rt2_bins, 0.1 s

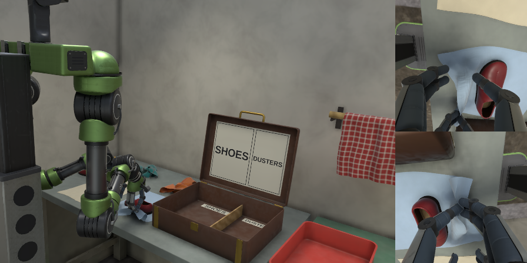R 401 -66 838, 0 0 -100, -100 0 0, 0, tips 0 -7 145, 12 4 146, -12 4 146. L 400 68 849, 0 0 -100, 100 0 0, 43, tips 0 30 145, 12 -30 147, -12 -29 147. Base. Camera -603 -1075 1532, 80 56 -23, 58 -81 5

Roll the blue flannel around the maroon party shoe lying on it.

0 127 128 127 128 128 128 255 128 128 128 128 128 128 128 128 128 127 128 128 128 128 128 192 128 118 126 128 136 126 128 136 126 128 128 128
